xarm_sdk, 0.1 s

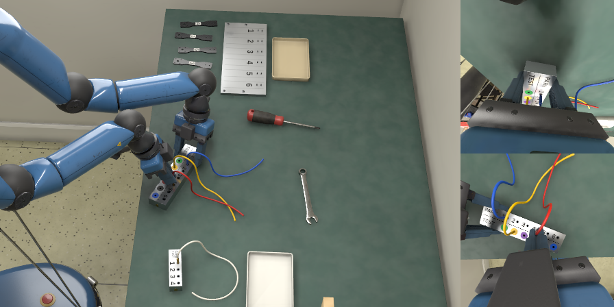R 468 258 57, 36 10 -93, 28 -96 0, 4. L 491 361 18, -10 -35 -93, 97 -26 0, 50. Camera 815 -863 1610, -11 62 -78, 98 19 2
right.set_servo_cartesian([467.6, 258.0, 56.7, 179.8, -21.6, 16.2])
right.set_gripper_position(39)
left.set_servo_cartesian([491.0, 361.1, 18.2, -180.0, 21.3, 74.8])
left.set_gripper_position(450)

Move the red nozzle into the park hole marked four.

right.set_servo_cartesian([468.4, 259.0, 53.4, 179.9, -21.4, 16.2])
right.set_gripper_position(0)
left.set_servo_cartesian([490.3, 360.4, 10.0, -179.9, 21.2, 74.8])
left.set_gripper_position(360)
